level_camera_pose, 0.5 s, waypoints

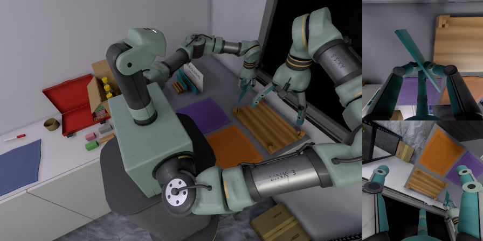R 274 455 414, 0 100 0, -41 0 91, 142, tips 0 -82 147, 71 41 147, -71 41 147. L 292 728 813, 1 100 -1, 81 -1 -58, 1, tips 0 11 146, 5 -4 146, -6 -4 146. Base. Camera 851, -9 77 63, 99 12 0
R568614354500600500459500591142t500500500i500500500m500500500 L573682453501600499581499442001t500500500i500500500m500500500 B500500500

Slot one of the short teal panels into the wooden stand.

L573682453501600499581499442017t502477485i480517482m519517483 B488494407
